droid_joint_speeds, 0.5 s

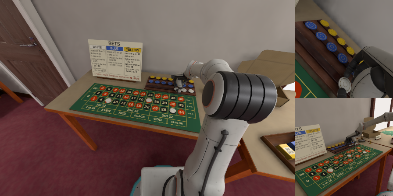R joints 13 15 100 11 35 -39, 702 -93 16, 1 0 -100, 100 4 1, 18, tips 24 38 154, 24 94 156, 9 61 100, -14 57 89, -30 56 80. Torso joints 335. Base. Camera 24 155 565, 73 -1 -69, -2 -100 0

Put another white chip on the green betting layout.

[-0.05, -0.05, -0.04, -0.12, 0.08, 0.11, 0.89, 0.000, 0.000, 0.000, 0.000, 0.000, 0.000, 0.000, 0.002, -0.004, 0.000, 0.003, -0.004, 0.000, 0.001, -0.003, 0.000, 0.000, 0.000, 0.000]
